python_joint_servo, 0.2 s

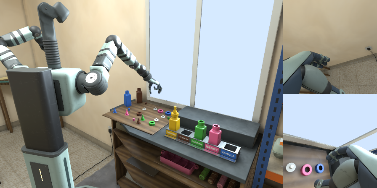R joints 134 0 -18 95 20 -18 49, 538 -425 171, 0 -1 -100, 36 -93 1, 48, tips 12 9 104, 20 69 105, 5 69 106, -9 33 55. L joints 170 53 47 109 81 -17 -35, 441 331 394, 0 0 -100, -99 -17 0, 81, tips 13 10 103, 18 -89 104, 3 -89 105, -11 -90 102. Torso joints 702. Base. Camera -732 -675 593, 91 25 -32, 26 -97 -2
right.servo_j([2.337, 0.003, -0.319, 1.660, 0.342, -0.322, 0.847])
right.gripper.move(0.048)
right.move_thumb(0.012, 0.009, 0.104)
right.move_index(0.020, 0.069, 0.105)
right.move_middle(0.005, 0.069, 0.106)
right.move_ring(-0.009, 0.033, 0.055)
left.servo_j([2.965, 0.932, 0.827, 1.905, 1.417, -0.294, -0.609])
left.gripper.move(0.081)
left.move_thumb(0.013, 0.010, 0.103)
left.move_index(0.018, -0.089, 0.104)
left.move_middle(0.003, -0.089, 0.105)
left.move_ring(-0.011, -0.090, 0.102)
torso.move(0.702)
base.move(0.000, 0.000, 0.000)

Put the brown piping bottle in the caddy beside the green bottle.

right.servo_j([2.276, -0.048, -0.264, 1.535, 0.345, -0.389, 0.849])
right.move_thumb(0.012, 0.008, 0.104)
right.move_middle(0.006, 0.069, 0.106)
right.move_ring(-0.009, 0.034, 0.055)
